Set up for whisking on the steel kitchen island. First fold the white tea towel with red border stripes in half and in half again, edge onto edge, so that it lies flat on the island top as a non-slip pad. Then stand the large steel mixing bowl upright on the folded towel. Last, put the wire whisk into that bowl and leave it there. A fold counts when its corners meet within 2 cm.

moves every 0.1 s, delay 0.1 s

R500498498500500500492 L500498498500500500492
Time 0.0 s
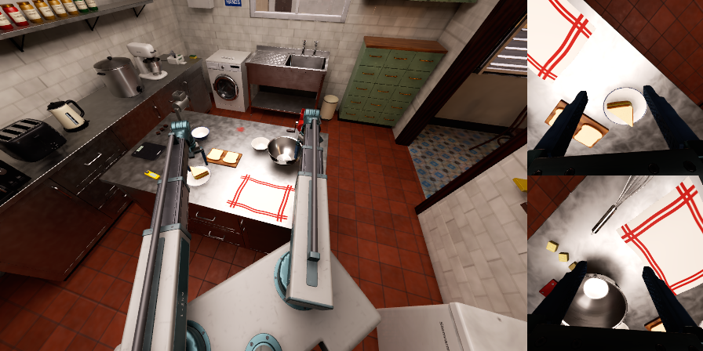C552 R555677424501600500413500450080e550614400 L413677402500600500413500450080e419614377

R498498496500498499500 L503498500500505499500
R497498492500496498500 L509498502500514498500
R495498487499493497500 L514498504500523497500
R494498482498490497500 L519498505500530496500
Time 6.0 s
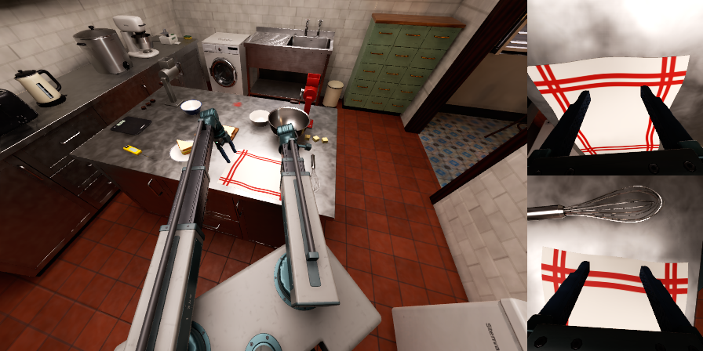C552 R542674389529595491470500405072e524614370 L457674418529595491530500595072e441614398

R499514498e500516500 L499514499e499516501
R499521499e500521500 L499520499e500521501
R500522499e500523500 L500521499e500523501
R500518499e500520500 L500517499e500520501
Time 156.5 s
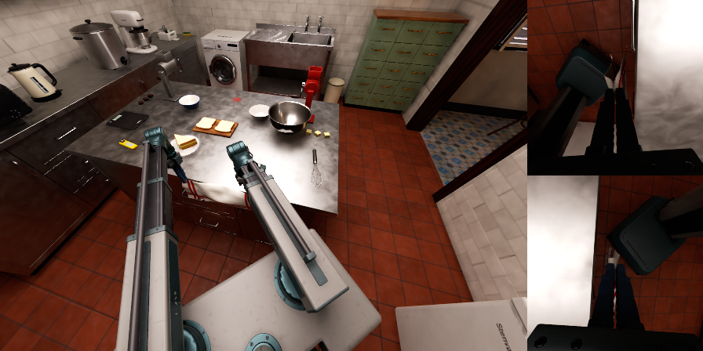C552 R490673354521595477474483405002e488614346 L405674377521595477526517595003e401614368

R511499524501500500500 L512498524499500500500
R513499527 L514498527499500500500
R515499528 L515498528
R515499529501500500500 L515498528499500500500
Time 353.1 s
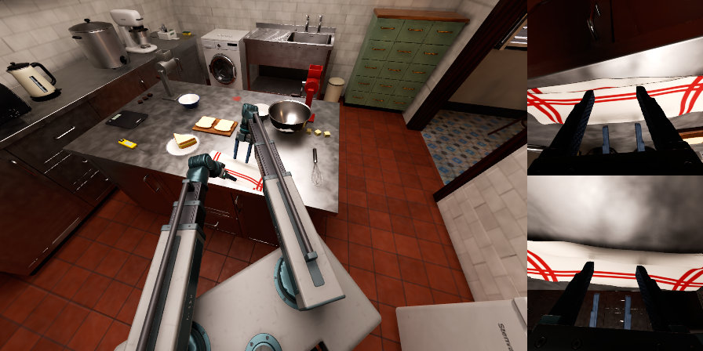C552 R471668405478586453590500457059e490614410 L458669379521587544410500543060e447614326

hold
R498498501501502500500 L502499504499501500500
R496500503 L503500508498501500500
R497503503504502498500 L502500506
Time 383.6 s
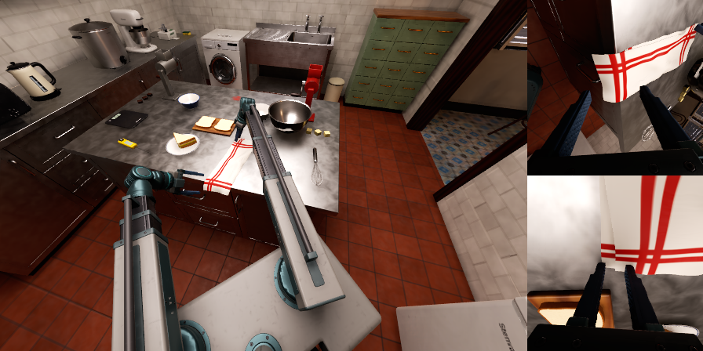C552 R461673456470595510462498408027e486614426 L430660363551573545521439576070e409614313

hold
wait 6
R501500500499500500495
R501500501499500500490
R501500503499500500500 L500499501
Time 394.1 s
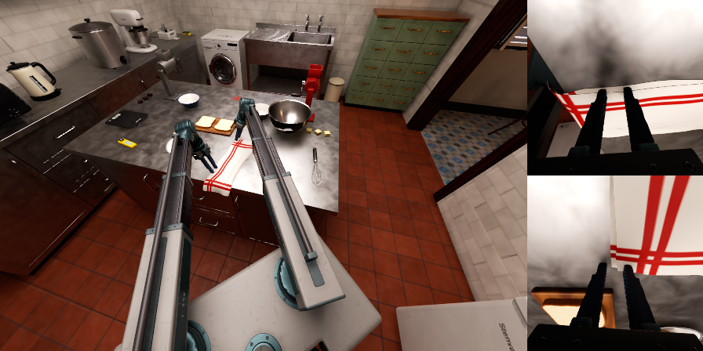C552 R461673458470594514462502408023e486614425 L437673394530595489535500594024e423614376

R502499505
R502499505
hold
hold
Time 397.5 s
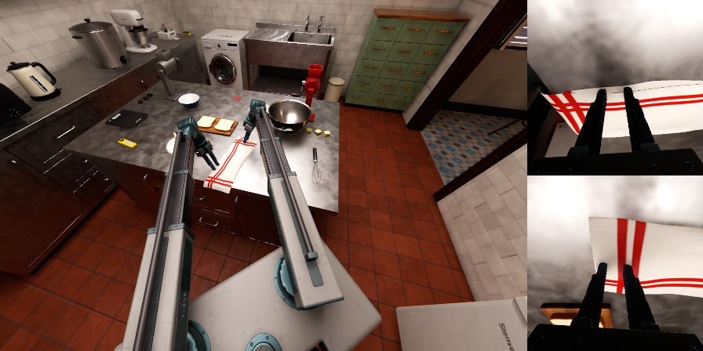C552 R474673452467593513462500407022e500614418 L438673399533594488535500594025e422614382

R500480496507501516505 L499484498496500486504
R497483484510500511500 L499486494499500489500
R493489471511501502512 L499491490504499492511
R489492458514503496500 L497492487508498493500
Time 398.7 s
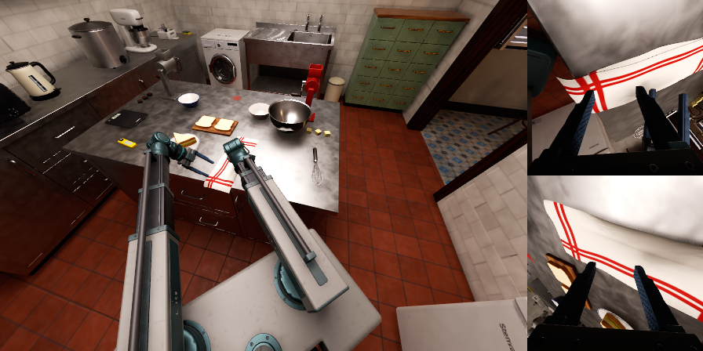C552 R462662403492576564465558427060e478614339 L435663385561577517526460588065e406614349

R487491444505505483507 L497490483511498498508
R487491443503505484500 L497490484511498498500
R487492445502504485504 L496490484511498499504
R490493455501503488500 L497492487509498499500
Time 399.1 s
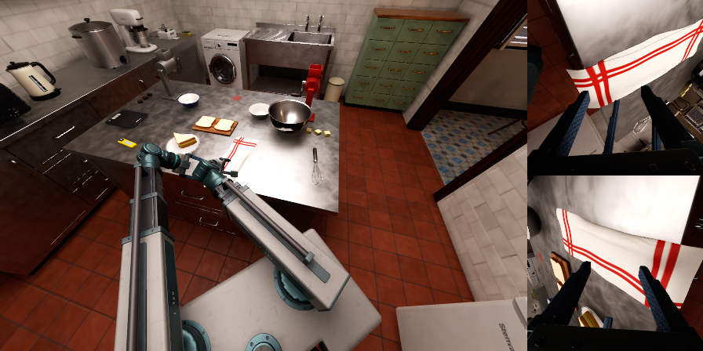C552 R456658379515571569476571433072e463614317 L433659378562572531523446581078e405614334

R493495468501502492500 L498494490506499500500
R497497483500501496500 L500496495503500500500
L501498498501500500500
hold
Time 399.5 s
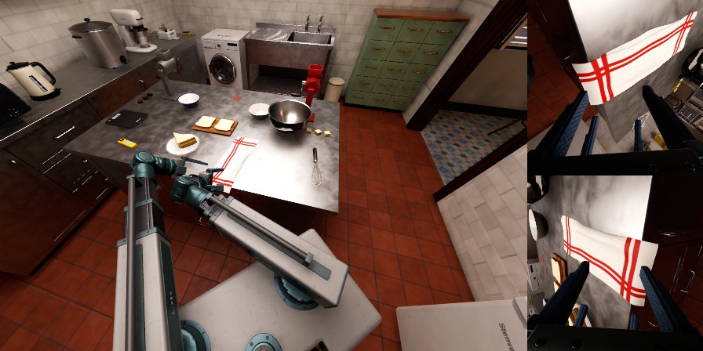C552 R453656368524568570482574435072e459614311 L432657375562569537521439577078e405614329

hold
hold
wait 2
R502499499 L501498498
hold
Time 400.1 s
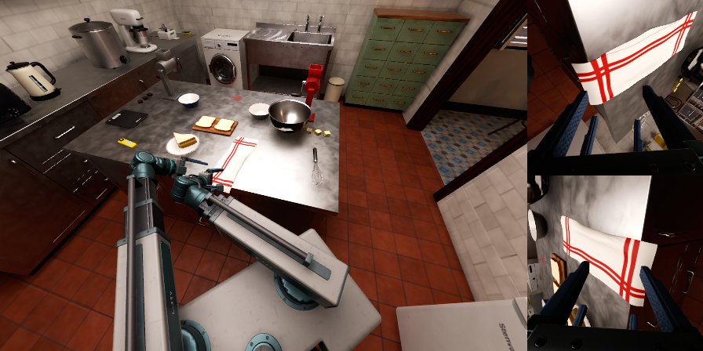C552 R453657368524568569482573434072e459614311 L433657375562569537521439577078e405614329

hold
hold
R500501500 L500501499
R500507500e500509500 L500507499e500509500
R501516499e500516500 L501515499e500516500
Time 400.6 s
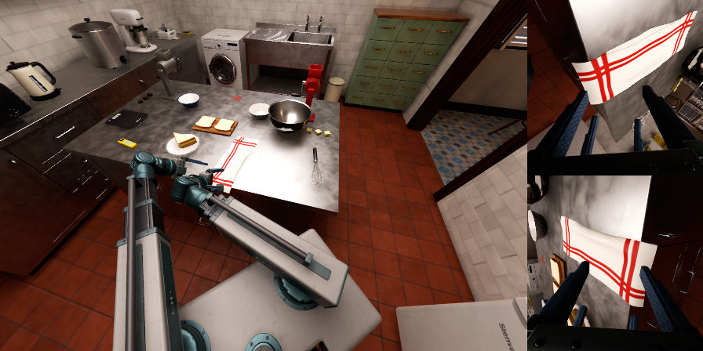C552 R453657368524568569482573434072e459614311 L432657375562569537521439577078e405614329

R501523499e501521501 L501522500e501521500
R501527499e501523502 L501527500e502523501
R500527500e501522502 L500527499e502522501
R500525499e500522501 L501525499e501522500
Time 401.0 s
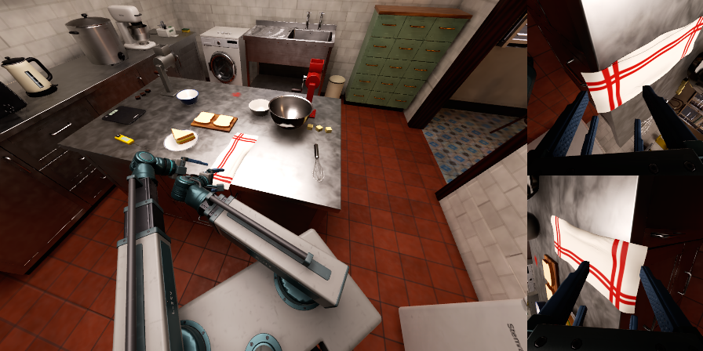C552 R453657368524569568482572433072e459615312 L433658375561570537522440577078e405615329

R500523499e500522500 L501522499e500522500
R501518499e500522498 L501517499e498522498
R501509499e500513498 L500509499e498513499
hold
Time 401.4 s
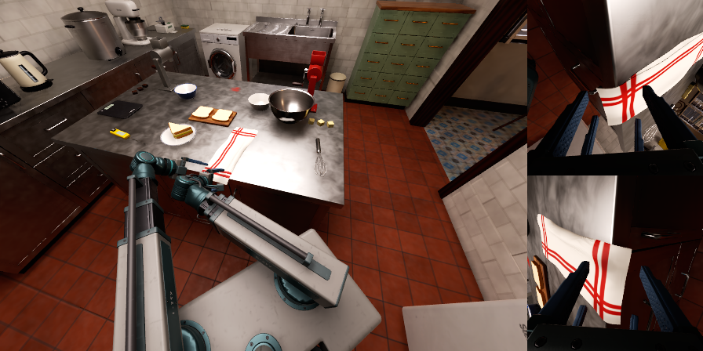C552 R453657368524568569482573434072e459614311 L433657375562569537521439577078e405614329

hold
hold
hold
R502500507 L502500505499500500500
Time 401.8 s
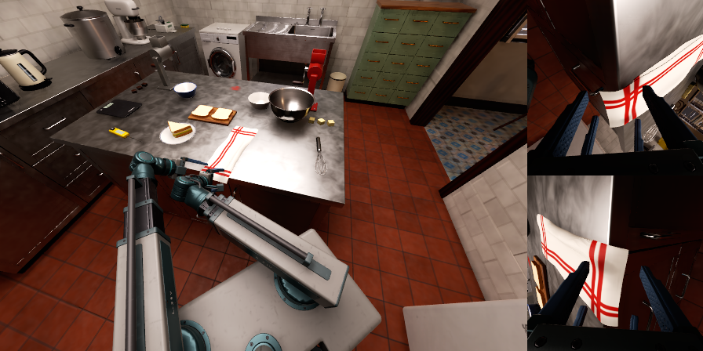C552 R453657368524568569482573434072e459614311 L433657375562569537521440577078e405614329

R504501514499500501500 L504502511498500501500
R505501515 L505502513498500501500
R504499511499500500490 L504499511499500500484
R502497505501500500500 L501497504
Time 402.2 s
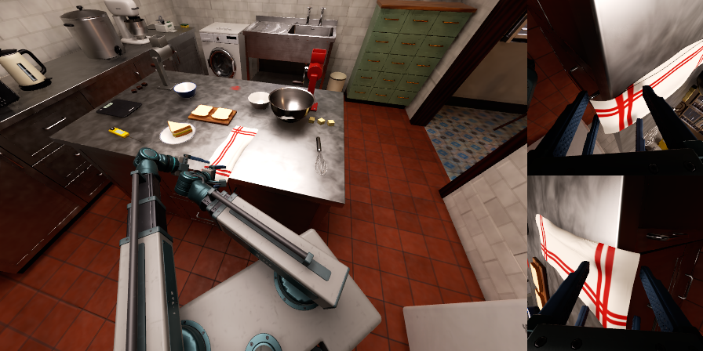C552 R455657374524569568481572434072e460614316 L434658380562570535522442578078e406614335

R500496500502500500480 L500497497502500500474
R500495495503500499500 L499495492504500499500
R499494492503500499486 L498493491505499499464
R498493492504500499500 L498492492506499498500
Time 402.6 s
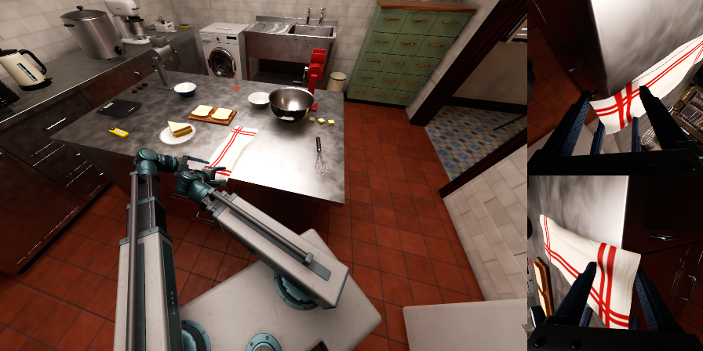C552 R455656372524566571482575436042e460614314 L433657378562568539521438576054e405614331

R499493493503500499490 L499492493506500498478
R500494495503500499500 L499493494505500499500
R500495496 L499494495504500499500
R500496498501500500500
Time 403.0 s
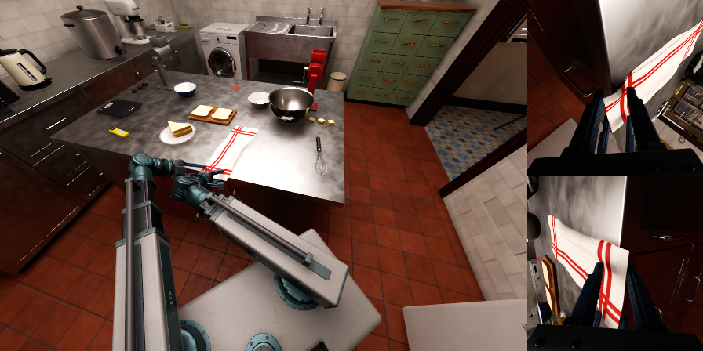C552 R454654370525563573483577439032e459614311 L433654375564564544519432571032e404614326

R500498499
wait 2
R501498498500500500490 L501498498500500500490
R501498497501500499480 L500498497500501499480
L500498496
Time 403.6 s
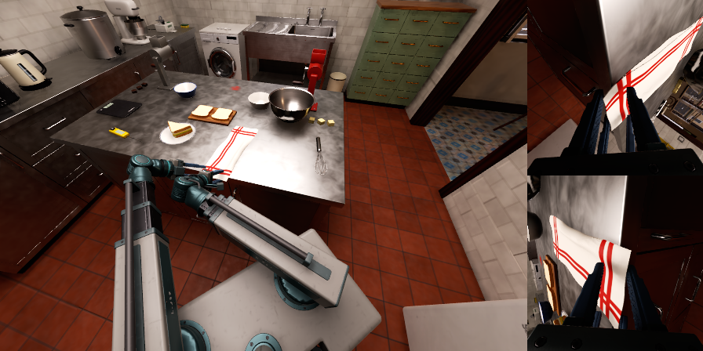C552 R454653370525563574483578439032e459614310 L433654375564563544519432571032e404614325

R500499498500500500469 L500498497501500500468
R500501497 L500499497
R499502496499500501500 L500500497499500500500
L500501497
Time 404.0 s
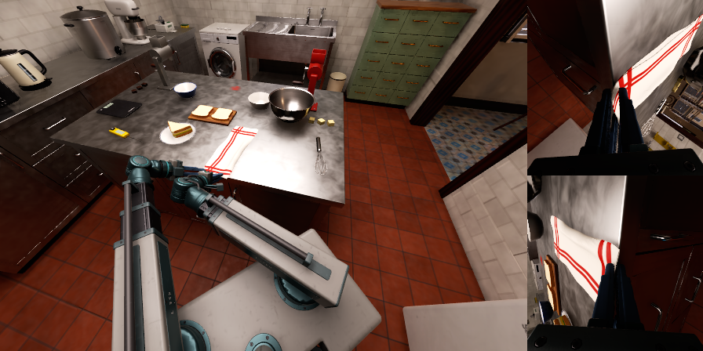C552 R454653369525562574483578440002e459614310 L432653374564562544519431570003e403614324

L500501499499500501500
R500501499498500500500
hold
hold
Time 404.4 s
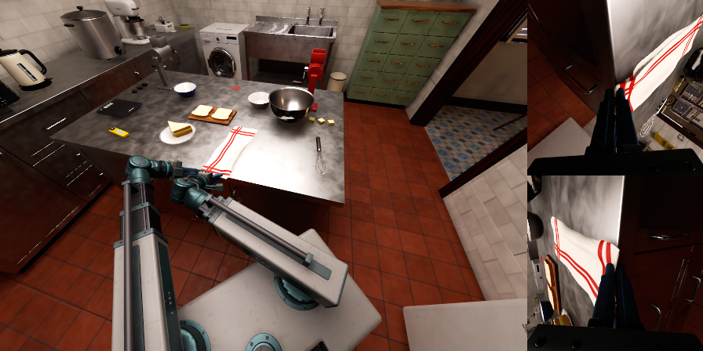C552 R454653369525563574484578439002e459614310 L432654374564563543519432571003e404614324

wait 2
R501500500 L500498500
R501496500e501494501 L500494500e500494500
R500489500e501488501 L501488500e500488500
R500480500e500482500 L501480499e500482500
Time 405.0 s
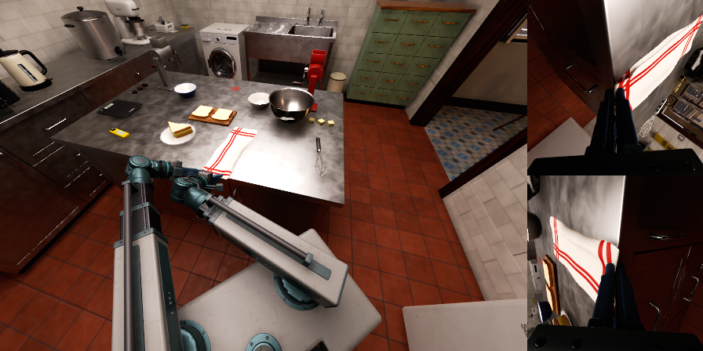C552 R454654369525564573483577439002e459614310 L432654374564563543519432571003e404614324

R501474499e500478499 L501474499e499478499
R501469499e501477497 L501470499e498477499
R501471499e500478497 L501471499e498478499
R501472499e500478498 L500472499e498478499
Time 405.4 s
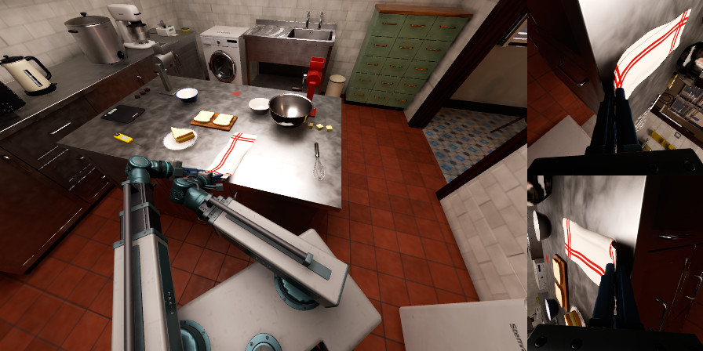C552 R454653369525562574484578440002e459614309 L432653373565562544518431570003e403614324

R501473499e500478499 L500473499e499478500
R500474499e500478499 L500474499e499478500
R500473500e500478499 L501474499e500478500
R501473500e500478499 L501473500e499478500
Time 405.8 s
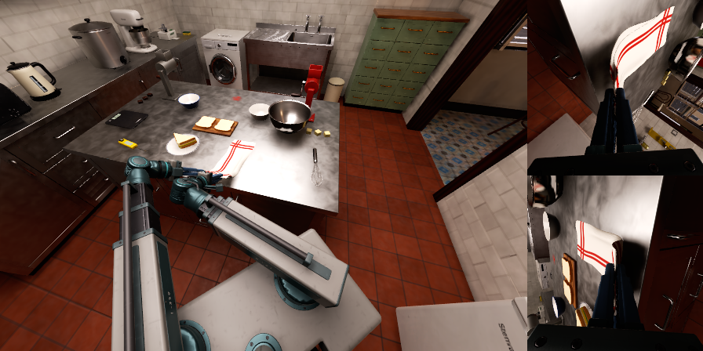C552 R454653369525562574484578440002e459614309 L432653373565562544518431570003e403614324

R501474499e501478499 L501473500e499478500
R501474499e501478499 L500474499e499478500
R500473499e500478499 L500474499e500478500
R500474499e500478500 L501475499e500478500
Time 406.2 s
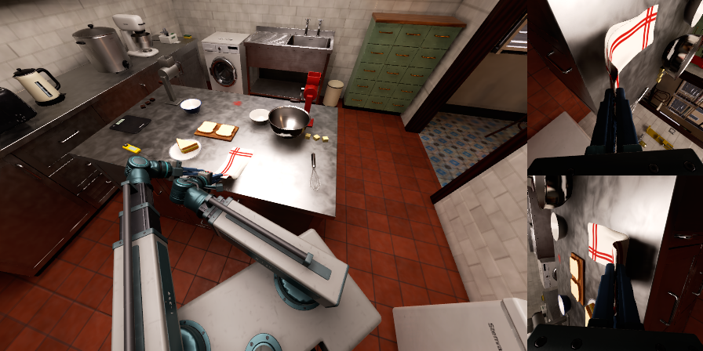C552 R454653369525562574484578440002e459614309 L432653373565562544518431570003e403614324

R501478499e501478501 L501478499e501478501
R501484500e502483502 L501484499e502483502
L501492500
hold
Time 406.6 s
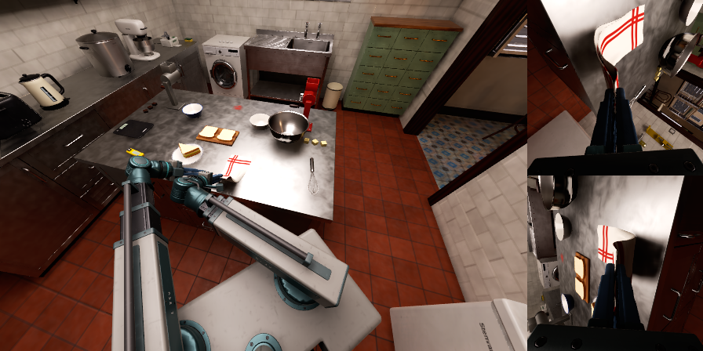C552 R454654369525564573483577438002e459614310 L432654373564564543519432571003e404614324

R501499499
hold
hold
R504499509 L504498509
R508499520500500501500 L509499520
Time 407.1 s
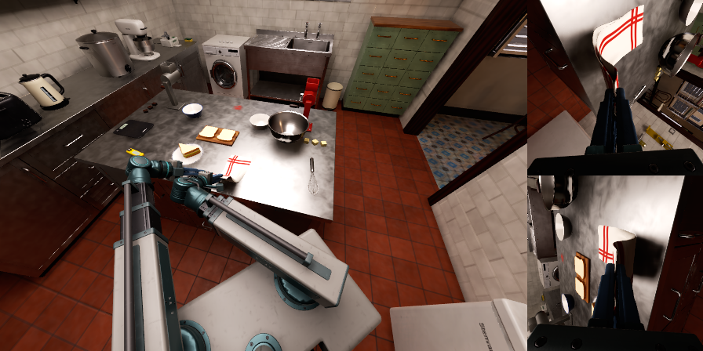C552 R454654369525564573483577439002e459614311 L432654374564563543519432571003e404614326

R512499531 L513499530
R514499535 L514499534
R512499530 L512499530
R509498521 L509499521
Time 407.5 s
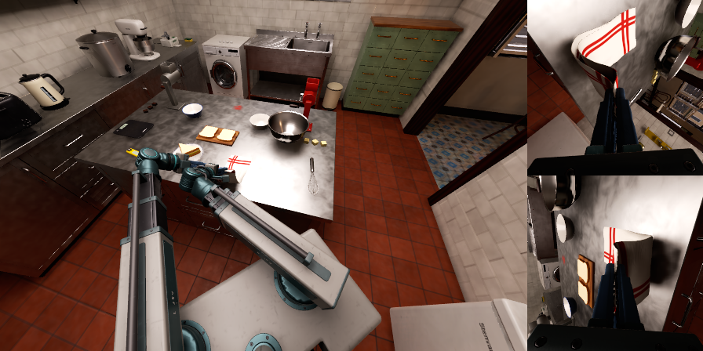C552 R459654382525564573483577438002e463614322 L437654387564564543520432571003e408614338

R505497510 L504498510
R502498502 L502498502
hold
hold
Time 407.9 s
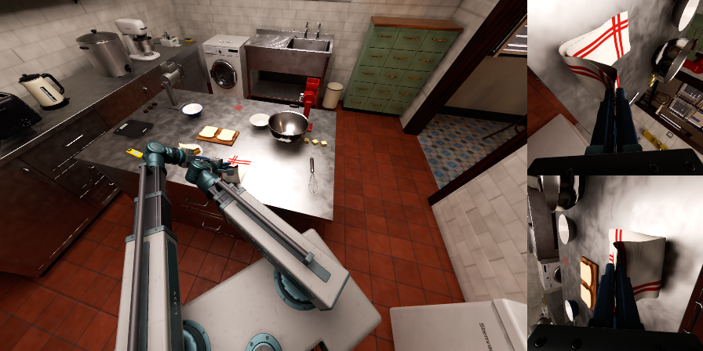C552 R460654387525564573483577438002e463614324 L439654391564564543519432571003e408614341

hold
hold
hold
R500498498
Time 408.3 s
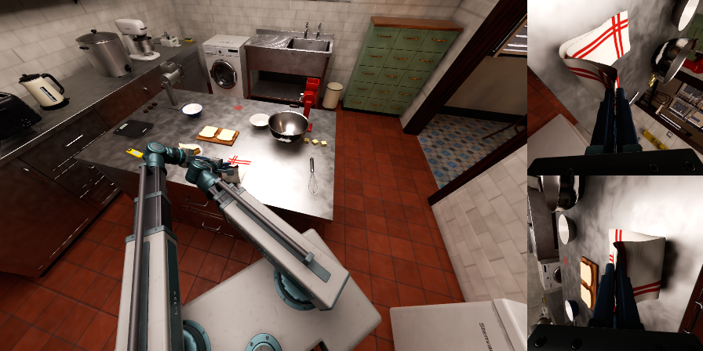C552 R460654387525564573483577438002e463614324 L439654391564564543519432571003e408614341

hold
hold
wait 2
R501501499 L501501499
R501507499e501508500 L501508499e500508501
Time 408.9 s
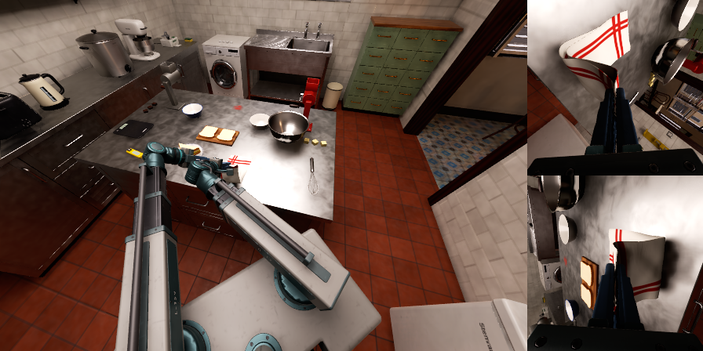C552 R460654386525564573483577439002e463614324 L439654391564564543519432571003e408614341

R501515499e501516500 L500516499e500516501
R501523499e501521501 L500523499e501521501
R500526499e501523502 L500526499500500500500e502523502
R500526499e501522502 L501527499e502522502
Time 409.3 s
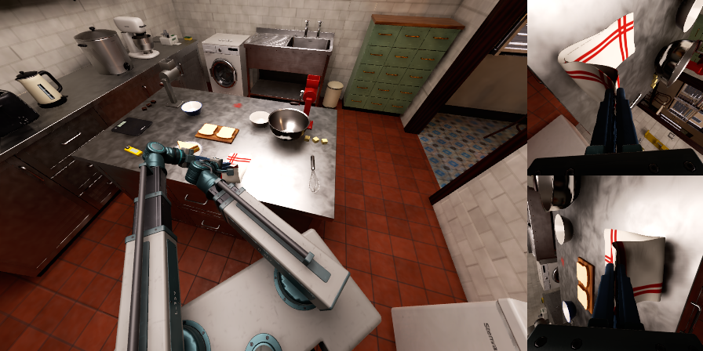C552 R460654386524564573483576438002e464615324 L439654391564564543520433571003e409615341

R501524499e501522501 L501524499e501522501
R501518499e500522498 L501518499e498522499
R500509499 L500509499
L500501499
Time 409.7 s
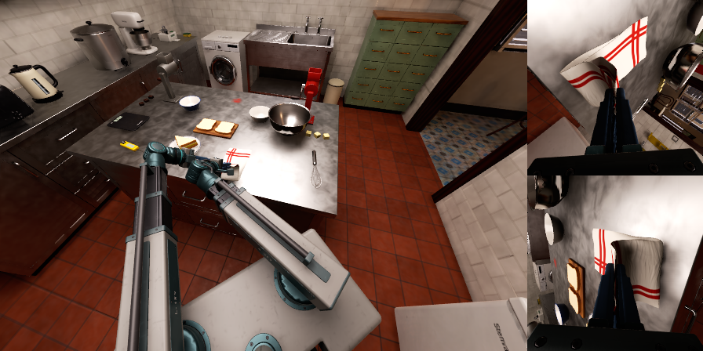C552 R460654386525564573483577438002e463614324 L439654391564564543520433571003e409614341

hold
hold
hold
hold
R504497508502499500500 L504497507502499500500
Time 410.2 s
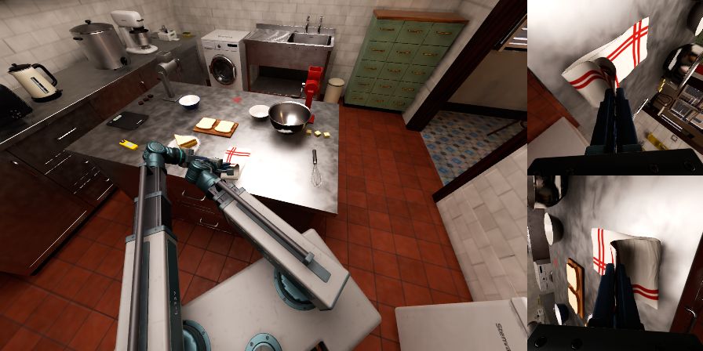C552 R460654386525564573483577438002e463614324 L439654391564564543520433571003e409614341

R507494517503498500500 L507494516504498500500
R510492526505495501500 L509492524507496501500
R511490530506493502500 L510490528510494502500
R512490530507490504500 L511490529512491503500
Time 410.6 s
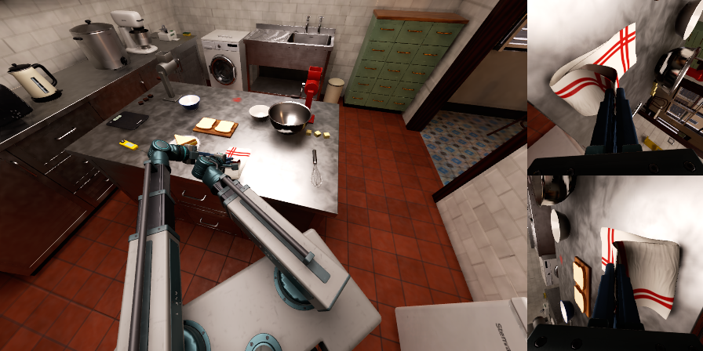C552 R464652397519560578485580442002e469614330 L442652401561560552517426565003e413614344

R511490529506489505500 L511490528511489504500
R510491523505491505500 L509491522509490504500
R507492516504493503500 L506493516507493503500
R504494508 L503495508
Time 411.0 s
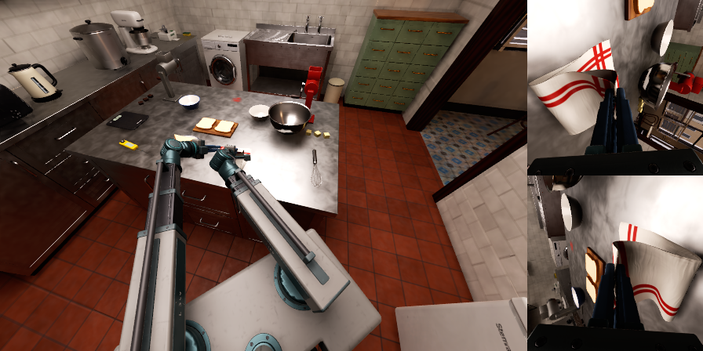C552 R468649407504555583488583445002e479614335 L446649411549555567513419557003e422614345

R502497502501499501500
hold
hold
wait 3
R502505504497499501500 L501505505497498501500
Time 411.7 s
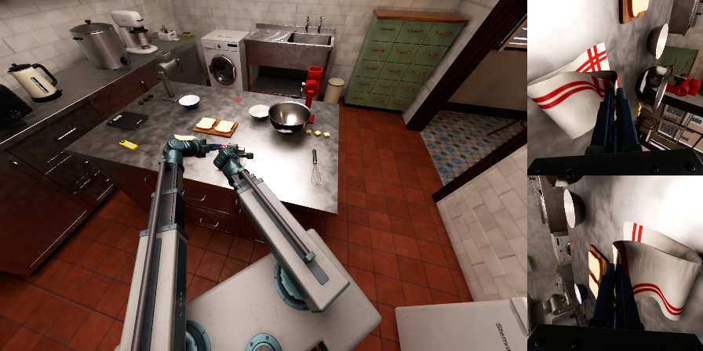C552 R468648408503555584488583446002e480614335 L446649412549555568513419557003e422614345

R504512511493498502500 L503512511493496503500
R506518518489497504500 L505518518490495505500
R507521521487495505500 L506521521488494506500
R507522521485494506500 L506522521487494507500
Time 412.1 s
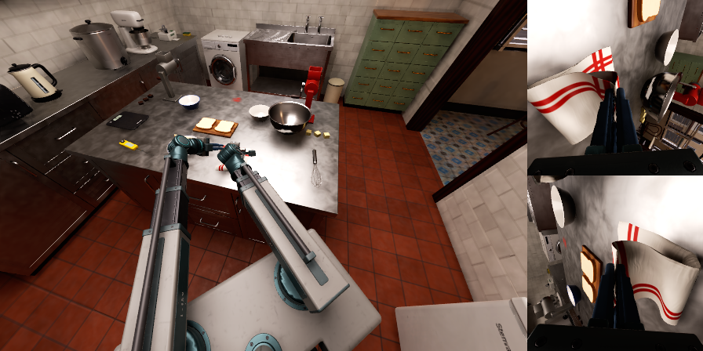C552 R469655414497565576487575436002e484614347 L448655418543564563513426566003e428614355

R507521520484495507500 L505522520486495507500
R507521519484496506500 L505521519485497505500
R507520519483497504500 L505520518484497504500
R506518517483498503500 L504519517483498504500
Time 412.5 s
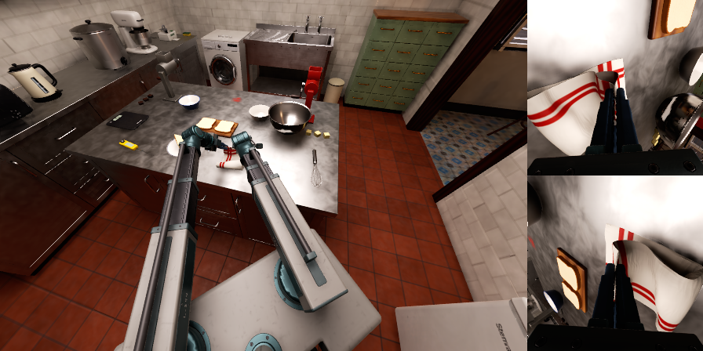C552 R472664423486580559486557419002e490614365 L450664427534580550514443581003e434614372

R506515515483499503500 L503516515483499504500
R505511510486499502500 L502511511486499503500
R504507506489499501500 L501507506490499502500
R502503502 L500502501494500501500
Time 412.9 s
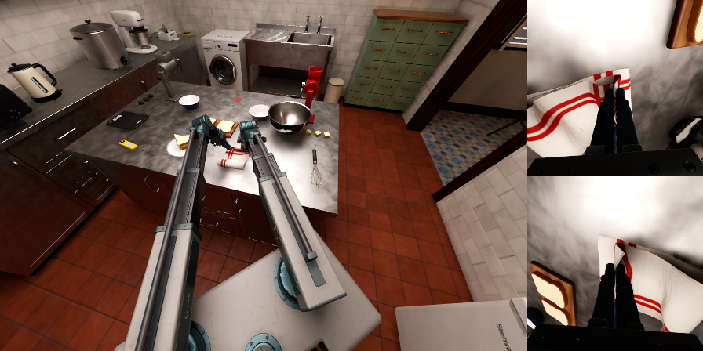C552 R474671429482590540486538409003e492614381 L452671433529590532514463592003e437614388

R501500500498500500500 L499500499498500501500
hold
hold
hold
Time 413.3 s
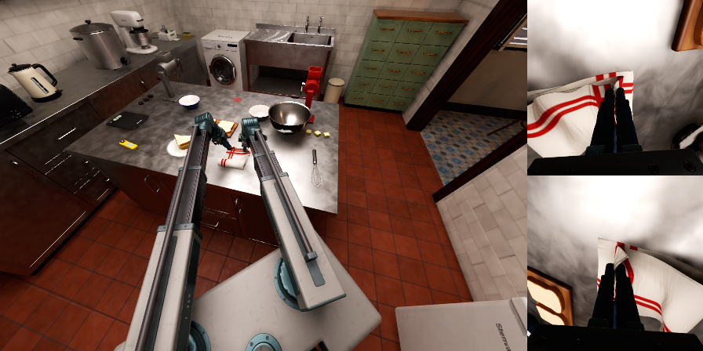C552 R474671430481591537486535407003e493614383 L452671433528591529514466593003e437614390

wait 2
R500496495504501498500 L497495495505500499500
R498492491509501498500 L496491491510501498500
R496486484514501497500 L494485484514501497500
R495481480517502497500 L493480479517501497500
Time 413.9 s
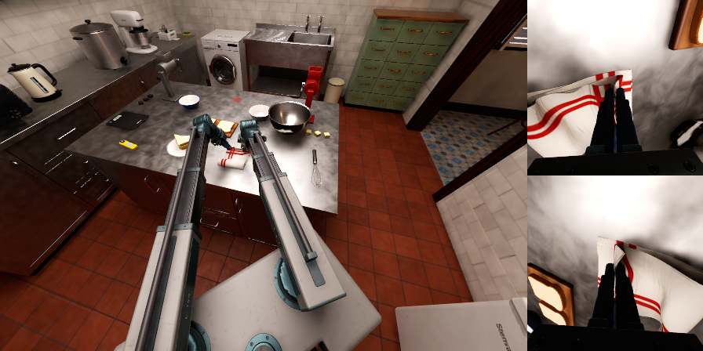C552 R473669428483588545486543411002e491614373 L452669431530588537514457589003e435614380

R494477475518502497500 L491476475519501497500
R493474472519502496500 L490473472519501497500
R492473469519502496500 L489472469519502497500
R491472466518503495500 L489471467518502496500
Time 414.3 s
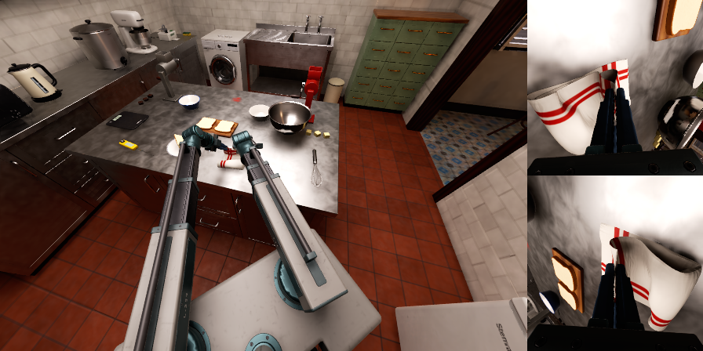C552 R470660417489574567487565425002e487614350 L448660421535574558513435575003e430614357

R491474466516505493500 L488472466515505494500
R491475466514508492500 L488474467512508492500
R490477467512511491500 L489476467509510491500
R491478466511513490500 L489477466507512491500
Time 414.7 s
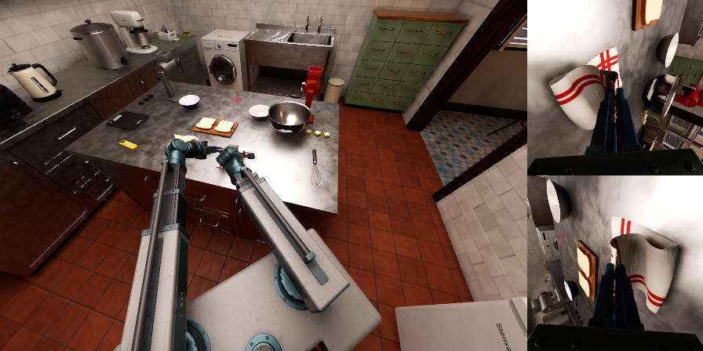C552 R466650404502558582488581443002e477614331 L444650407547557567512420559003e420614340

R490479464509513491500 L488479464506513491500
R490481463508512493500 L488481463506512492500
R492487468505508495500 L491485467505508495500
R494492476503504498500 L493490475
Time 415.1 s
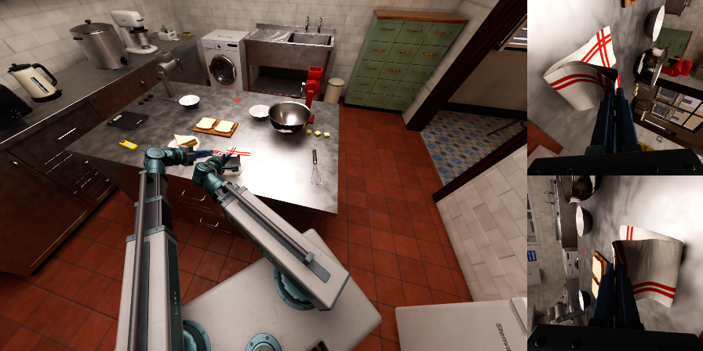C552 R461643389523545586490589456002e465614318 L439643393564546562511415551003e409614330

R498496487 L497495486502501499500
L499497494
hold
hold
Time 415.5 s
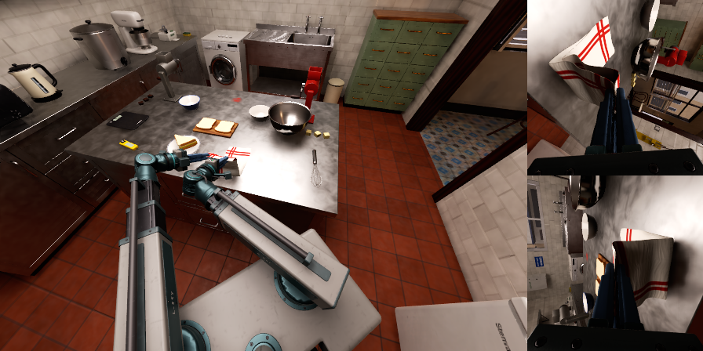C552 R460642384525544586489590457002e464614315 L438642388565544562511414549003e408614327

R501499499
hold
hold
hold
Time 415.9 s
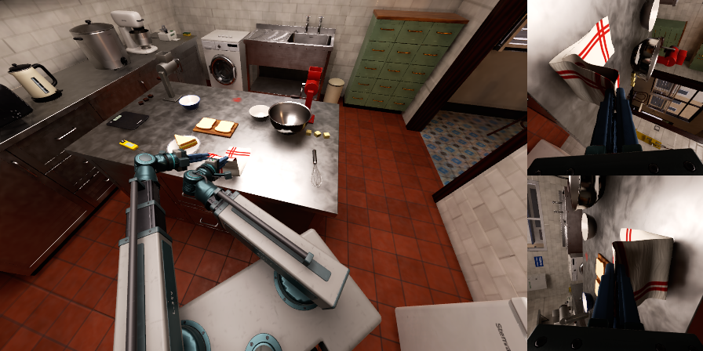C552 R460642384525544586489590457002e464614315 L438642388565544562511414549003e408614327

hold
hold
R503505506497499500500 L502505506497500501500
R505511513494498501500 L505512514493500502500
